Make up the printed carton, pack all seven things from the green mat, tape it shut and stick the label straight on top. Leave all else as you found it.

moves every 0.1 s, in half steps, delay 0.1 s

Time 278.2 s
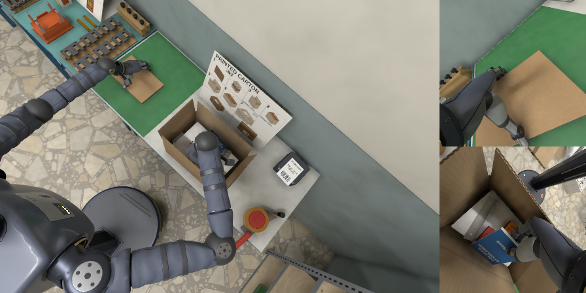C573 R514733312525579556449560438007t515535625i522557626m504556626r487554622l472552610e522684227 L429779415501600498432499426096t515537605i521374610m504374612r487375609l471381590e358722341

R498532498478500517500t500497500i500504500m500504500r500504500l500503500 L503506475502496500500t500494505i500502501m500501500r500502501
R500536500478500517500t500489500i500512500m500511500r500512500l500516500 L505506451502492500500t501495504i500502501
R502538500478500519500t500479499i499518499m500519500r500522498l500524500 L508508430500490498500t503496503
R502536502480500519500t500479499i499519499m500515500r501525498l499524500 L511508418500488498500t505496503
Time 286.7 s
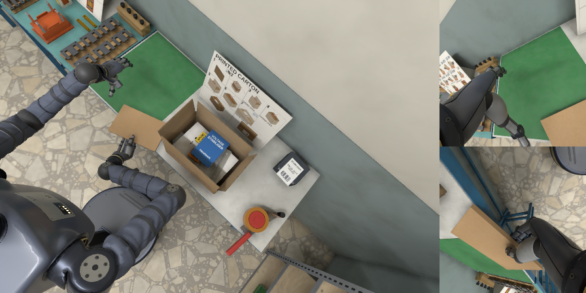C573 R431778335522508597498600492007t515535624i521557625m504558625r487557622l472556610e484720263 L420742391502600499461500408096t515536606i521370607m504370608r487369604l469375584e347730334

R502472502 L433500572
R505456503r501497499 L448500558
R507440507 L463498540
R510422513498502500500 L482498519
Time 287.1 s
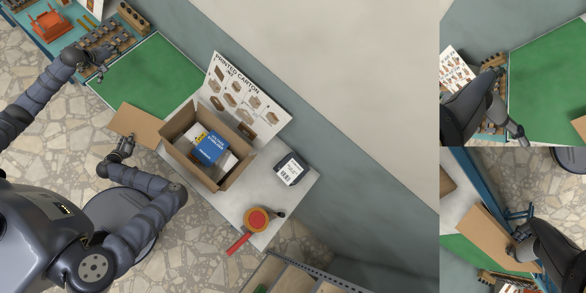C573 R432768336522508597498600492007t516536624i521559625m504558625r488556622l473555609e488716264 L407743406502600499461500408096t515536606i521370607m504370608r487369604l469375584e339726337

R513406518 L495500507
R516392524498504500500 L500500500
R520382525498506500500
R520378525498506500500
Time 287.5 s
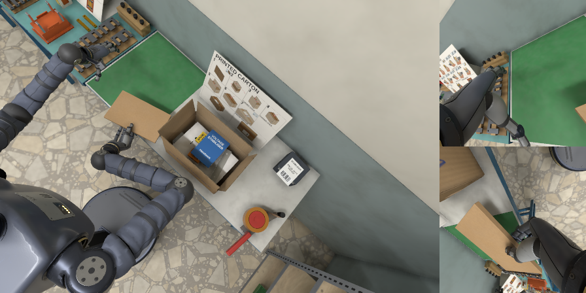C573 R436745341525511596497599490007t516536624i521559625m504558625r488556622l473555609e492704269 L406743407502600499461500408096t515536606i521370607m504370608r487369604l469375584e338726338

R520378525498506500500
R520380525498506500500
R523384523498506502500
R538396511498510502500t499516494i500489496l500501500
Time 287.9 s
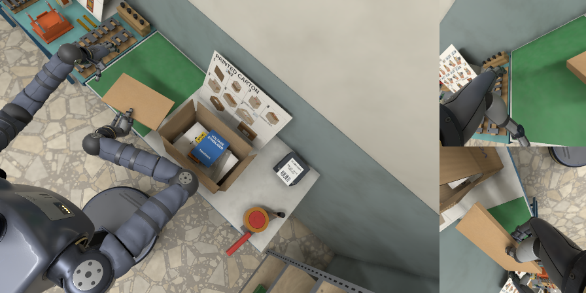C573 R441719346529513595496599488007t516536624i521559625m504558625r488556622l473555609e495690273 L406743407502600499461500408096t515536606i521370607m504370608r487369604l469375584e338726337

R554412498498514500500
R576432481498520502500
R595450468496524503500
R607464455495522505500
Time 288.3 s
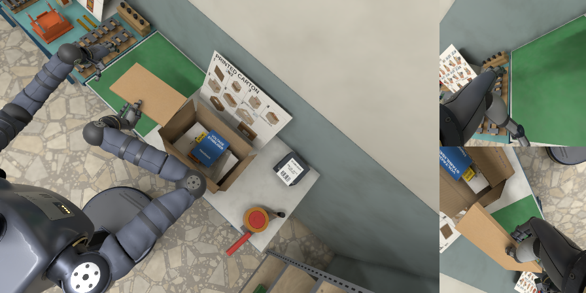C573 R457704342541516590492599486007t516536624i521558625m504558625r488556622l473556609e503681267 L406743407502600499461500408096t515536606i521370607m504370608r487369604l469375584e338726337

R610474446495518505500
R608486438493514507500
R606492433489508508500
R605496427487504510500
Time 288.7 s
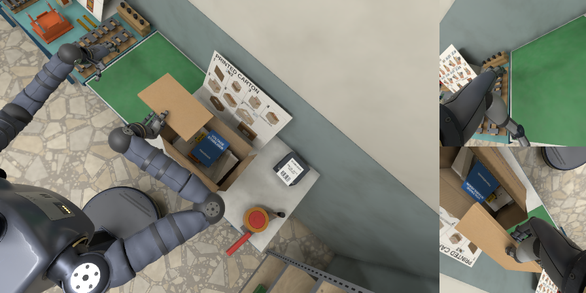C573 R481700329549524584486597481007t516536624i521558625m504558625r488556622l473556609e516678246 L406743406502600499461500408096t515536606i521370607m504370608r487369604l469375584e338726337

R605500427487502510500
R597506432486500512500
R587514443484500514500
R569526462478502519500
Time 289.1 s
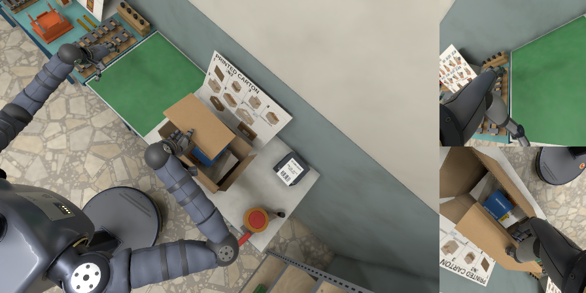C573 R500701315546536581478593472007t516536624i521558625m504558625r488556622l473556609e523678226 L406742406502600499461500408096t515536606i521370607m504370608r487369604l469375584e338726337

R552538481475502522500t498516494m500498500r500497498
R538546497473500522500
R527552504473500522500
R517554508476500519500
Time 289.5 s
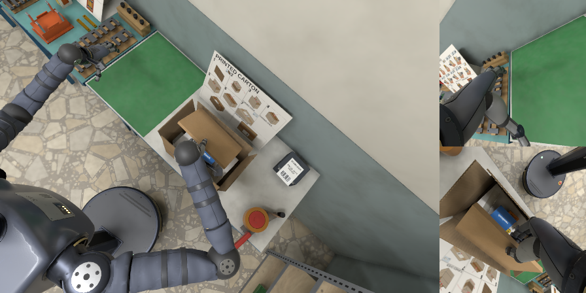C573 R511712311538560570461579453007t516536624i521558625m504558625r488556621l473556609e523679219 L406743406502600499461500408096t515536606i521370607m504370608r487369604l469375584e338726337

R513552506482500515500
R509550507487500510500
R505546507493500507500e497510510
R505536505495500505500
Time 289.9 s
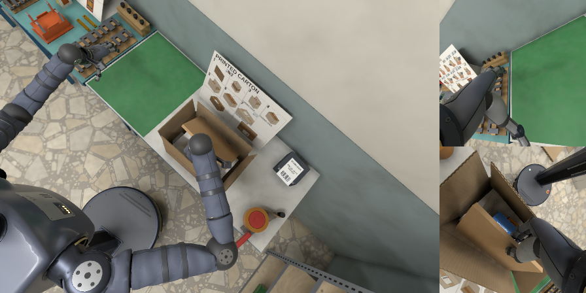C573 R513724313532571564454570445007t516536624i521558625m504558625r488556621l473556609e523682223 L406742406502600499461500408096t515536606i521370607m504370608r487369604l469375584e338726337

R504522501496500503500
R500512500
hold
hold
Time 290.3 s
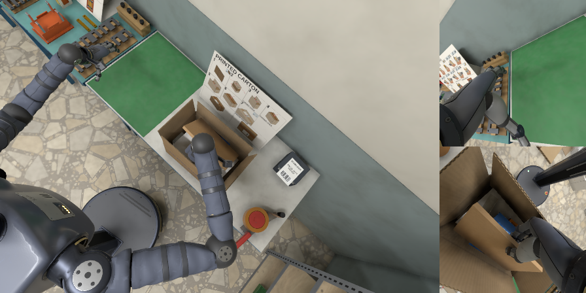C573 R514727313531572562454568444007t516536624i521558625m504558625r488556621l473556609e522683223 L406743406502600499461500408096t515536606i521370607m504370608r487369604l469375584e338726337

hold
R502506498493500507500t499512496i499493498r500498499
R501514496486500512500t499504499i500497499m500499500r500499500
R502520498482500515500t500499500i500501500m500501500r500501500l500501500
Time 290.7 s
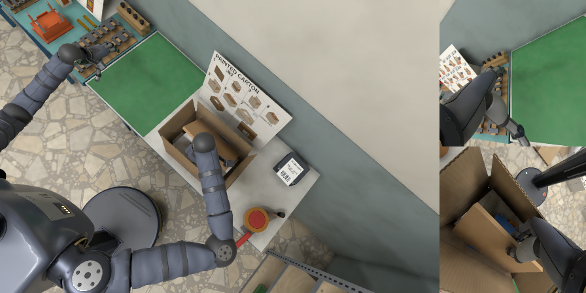C573 R514729312527576559451563440008t515535625i521559625m504558626r487558622l472556609e522684225 L406742406502600499461500408096t515536606i521370607m504370608r487369604l469375584e338726337

R502528498480500517500t500498500i500502500m500502500r500501500l500502500
R502534498478500519500t501497500i500504500m500503500r500502499l500502500
R502538500478502519500t501497500i500505500m500504500r500503499l500502500
R503542504478502519500t501490499i500511500m500511500r500507499l499512500
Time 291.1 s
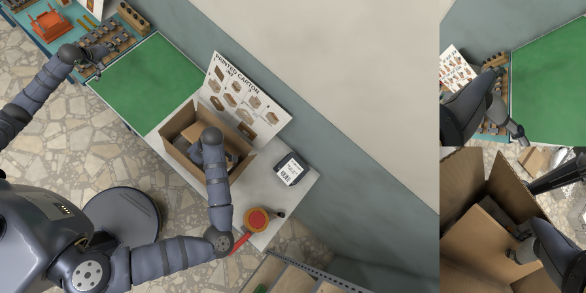C573 R513736311516587546443546432018t514529625i521562625m504562626r487562622l472562610e520686231 L406742406502600499461500408096t515536606i521370607m504370608r487369604l469375584e338726337

R503542508478500519500t501481499i500518500m500518500r500519499l500522499
R503538506482500517500t502478498i500516500m500516500r501518499l501522498
R498530498484502512500t501485499m500510500r502515499l501517498
R492518489487502510500t500497500r500505500l500504500
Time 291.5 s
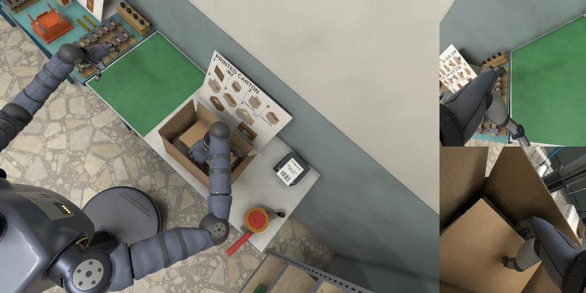C573 R513744311506594534439530427054t516510624i521579625m504579626r488581621l473585608e518689237 L406743407502600499461500408096t515536606i521370607m504370608r487369604l469375584e338726337

R488506486493500507500t499504501r499500500l500498501
R490484489494500503500r499498501l500496501
R495458495496500503500
R498430498500500500500r500499500e508468499
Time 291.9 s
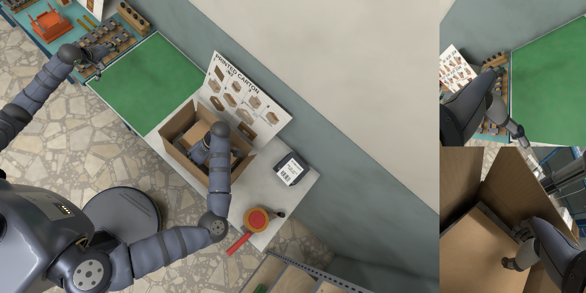C573 R511741309501596528437523425054t515512624i521581625m504580626r487583622l473585609e518689239 L406743406502600499461500408096t515536606i521370607m504370608r487369604l469375584e338726337

R500410500504500497500m500502499e512446496
R503392504505500495500e512422496
R505380505507500495500e508414501
R507372507507500493500e501410496
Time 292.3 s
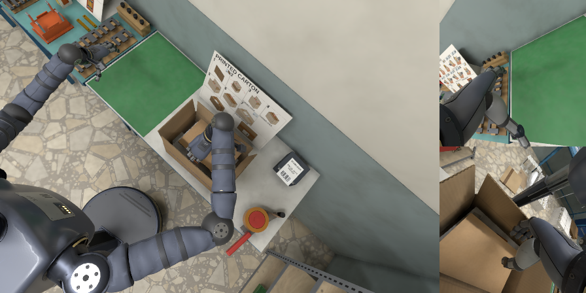C573 R512718309504595532438528426055t515512624i521581625m504582625r487582621l473585609e520673238 L406743406502600499461500408096t515536606i521370607m504370608r487369604l469375584e338726338

R507376509507500493500e495408497
R505400507507500495500e492426503
R505428503505500495500e492448503
R502462502
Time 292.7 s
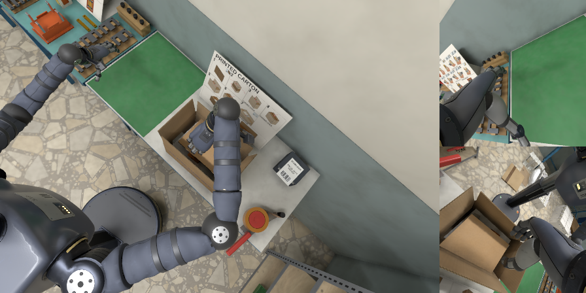C573 R513696311509593537440534428055t515512624i521581625m504582625r487582621l473584609e519657238 L406743406502600499461500408096t515536606i521370607m504370608r487369604l469375584e338726338

hold
hold
hold
R500500500
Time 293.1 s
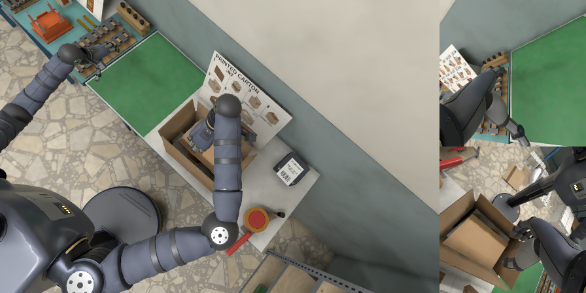C573 R513694311509593537440534428055t515512624i521581625m504582625r487582621l473584609e518656238 L406743406502600499461500408096t515536606i521370607m504370608r487369604l469375584e338726337

R502498500498506502500t500491500i500509500m500508501r500509500l499508499 L509500493508504501500
R510500497497516507500t500483500i500517500m500517501r500515500l499514496 L525502478520512499500
R519502493496530513500t500477498i500517500m500523500r500523500l499518493 L542498456532528496500
R527502492495544519500t500477494i500524493m500520496r500524495l500519489 L555490432541548490500
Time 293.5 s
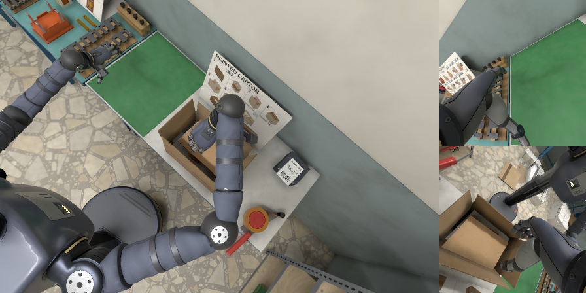C573 R516695311509594533429529436087t515496624i521597626m504598626r487598622l472598605e519657238 L411742402504599513452513414096t515536606i521370607m504370608r487369604l469375584e336729334

R531502490495552523500t500478491i500525487m500521490r500526488l499522484 L560482413538564486500
R533502489493556523500t502477486i500523486m500524484r500522486l498519483e507510481 L560478407531574490500
R533506491493556523500t500482487e507508481 L562478408522576497500
R533510493493554521500t499490492i500510493m501511492r500508493l498506493 L563482416511572507500
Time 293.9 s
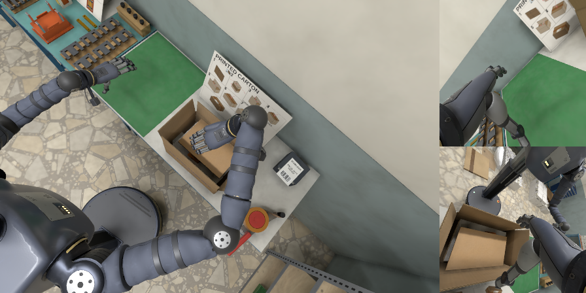C573 R521695308505596527408514464096t516473614i521623613m503623613r487625609l471621589e520659236 L424738385520593530421534449096t515536606i521370607m504370608r487369604l469375584e327730329

R535516493493554521500t499494495r500504496 L566486422503570518500
R535518491493554523500t500498497i500503497m500502499 L572486423496570529500
R535524489493556523500t500499498l500501499 L571488427489568538500
R535528489493556523500 L563488432482566543500
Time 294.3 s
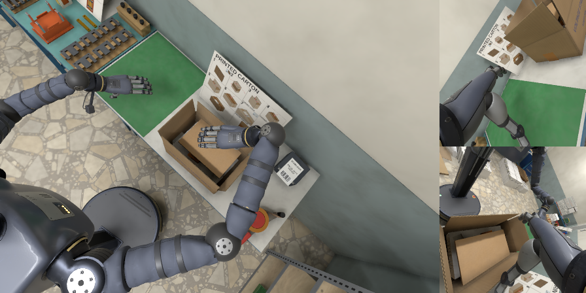C573 R529699306497598520401494511096t515464606i521629607m504630608r487631604l469625583e522665229 L440736366515597518401515503096t515536606i521370607m504370608r487369604l469375584e337720342

R533532489493554523500e507518461 L549488445477558538500
R533536489493554521500 L529488462479542525500
R531536490493552521500 L511492480486524514500
R527534490495550521500 L503496492493510507500
